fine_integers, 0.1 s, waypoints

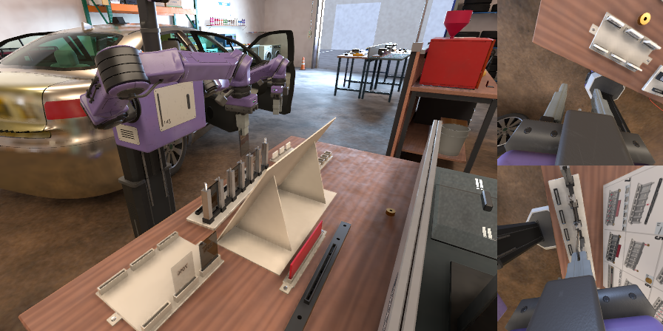R 405 8 234, 0 11 -99, 100 1 1, 3. L 330 470 182, 0 0 -100, 17 -99 0, 46. Base. Camera 837 -738 537, -43 78 -45, 88 48 -1
40461,834,23437,-21588,-21772,-1234,256,33049,46975,18179,31270,2648,-6,4576,0,0,0

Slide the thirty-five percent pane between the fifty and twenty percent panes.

40318,1241,21907,-21558,-21754,-1281,0,33047,47014,18157,31267,2649,-5,4576,2,0,0
